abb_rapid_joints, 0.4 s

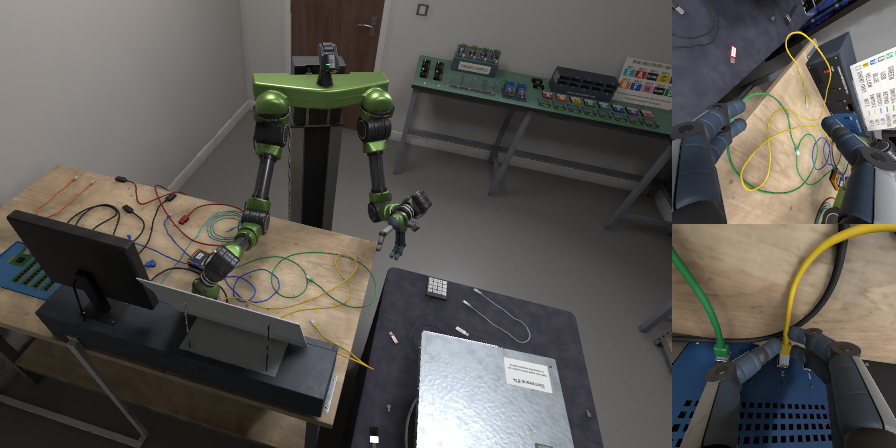R joints 20 43 76 -34 -90 -106, 711 -507 889, 32 -3 -95, 11 99 1, 6, tips 0 -11 144, 12 12 146, -12 12 147. L joints 10 24 120 69 -80 123, 644 136 1054, 61 -47 -63, 11 -74 66, 84, tips 0 51 145, 12 -50 147, -12 -50 147. Torso joints 480. Base. Camera 1496 -327 2107, -68 21 -70, 21 97 8
T_ROB_R: MoveAbsJ [20.3,43.0,75.6,-34.0,-90.3,-105.9], vmax, fine, tool0;
T_ROB_R: g_MoveTo 6.1;
T_ROB_R: Set_thumb [0.0,-11.0,143.7];
T_ROB_R: Set_index [11.5,12.1,146.4];
T_ROB_R: Set_middle [-11.5,12.3,146.9];
T_ROB_L: MoveAbsJ [10.0,24.5,119.5,69.1,-79.7,122.5], vmax, fine, tool0;
T_ROB_L: g_MoveTo 83.8;
T_ROB_L: Set_thumb [0.0,51.2,145.4];
T_ROB_L: Set_index [11.5,-49.7,146.7];
T_ROB_L: Set_middle [-11.5,-49.7,146.7];
Set_torso [479.5];
Set_base [0.0,0.0,0.0];

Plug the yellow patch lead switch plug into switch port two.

T_ROB_R: MoveAbsJ [20.3,44.0,73.4,-34.1,-89.7,-105.5], vmax, fine, tool0;
T_ROB_R: g_MoveTo 0.0;
T_ROB_R: Set_thumb [0.0,-0.4,139.3];
T_ROB_R: Set_index [11.5,1.0,142.3];
T_ROB_R: Set_middle [-11.5,0.3,141.8];
T_ROB_L: g_MoveTo 84.2;
T_ROB_L: Set_thumb [0.0,51.4,145.4];
T_ROB_L: Set_index [11.5,-50.1,146.7];
T_ROB_L: Set_middle [-11.5,-50.1,146.7];
